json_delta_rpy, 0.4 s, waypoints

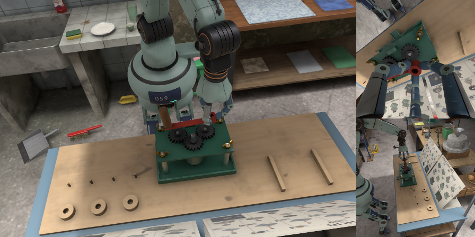R 434 135 219, 0 -4 -100, 87 49 -2, 21, tips 0 -19 145, 15 9 143, -17 9 145. Base. Camera 954 20 795, -68 2 -74, 11 99 -8

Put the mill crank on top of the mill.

{"arm": {"position": {"x": 19.5, "y": -56.5, "z": -8.1}, "rotation": {"roll": -1.7, "pitch": -0.3, "yaw": 0.5}, "grip": 0.05, "thumb": {"thumb_x": 0.0, "thumb_y": 17.4, "thumb_z": -9.5}, "index": {"index_x": -18.1, "index_y": -11.1, "index_z": -10.1}, "middle": {"middle_x": 22.6, "middle_y": -12.2, "middle_z": -14.9}}, "base": {"forward": 0.0, "left": -0.1, "turn_left": 0.0}}
